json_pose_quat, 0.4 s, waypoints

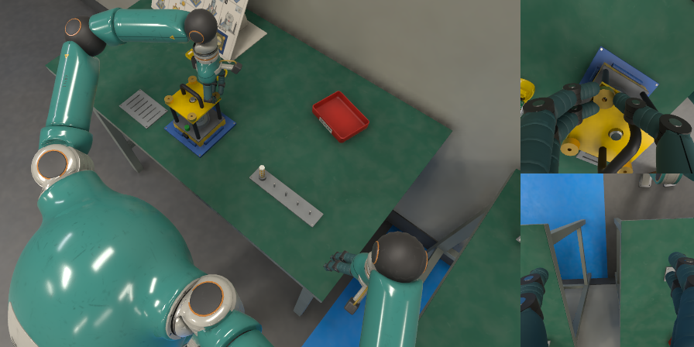R 322 -427 203, 1 1 -100, 0 100 1, 126, tips 0 -75 146, 12 74 147, -12 74 147. L 509 162 152, 0 0 -100, -88 -47 0, 14, tips 0 15 144, 12 -16 145, -12 -16 145. Base. Camera 98 -376 968, 33 31 -89, 65 -76 -2
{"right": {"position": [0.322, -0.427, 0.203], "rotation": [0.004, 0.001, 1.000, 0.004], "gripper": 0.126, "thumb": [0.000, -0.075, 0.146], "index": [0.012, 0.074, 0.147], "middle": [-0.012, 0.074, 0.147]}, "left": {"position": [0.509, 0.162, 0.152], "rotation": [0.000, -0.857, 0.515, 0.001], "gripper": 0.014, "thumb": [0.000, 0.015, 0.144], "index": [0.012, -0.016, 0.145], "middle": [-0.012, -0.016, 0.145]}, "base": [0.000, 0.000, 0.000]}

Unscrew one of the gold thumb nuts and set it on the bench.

{"right": {"rotation": [0.000, 0.001, 1.000, 0.000]}, "left": {"position": [0.511, 0.161, 0.152], "rotation": [0.000, -0.995, 0.096, 0.000], "gripper": 0.000, "thumb": [0.000, -0.003, 0.136], "index": [0.012, -0.002, 0.140], "middle": [-0.012, -0.001, 0.140]}}
